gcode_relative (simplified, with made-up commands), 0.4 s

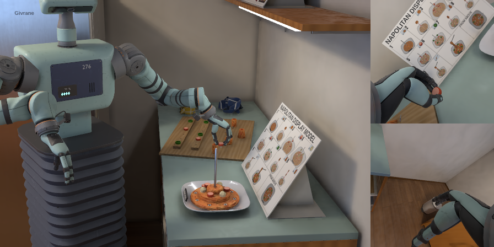R 420 -203 216, 0 0 -100, 100 0 0, 81, tips 13 -10 103, 18 89 104, 3 90 105. L 287 487 113, -1 1 -100, -62 -78 0, 17, tips 13 -25 105, 18 -54 105, 4 -54 105. Base. Camera 1555 -618 752, -76 56 -32, 59 81 0

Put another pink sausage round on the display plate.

T2 G91 G1 X36.2 Y-17.6 Z0.4 A-0.1 B0.2 C-16.2 S1.8
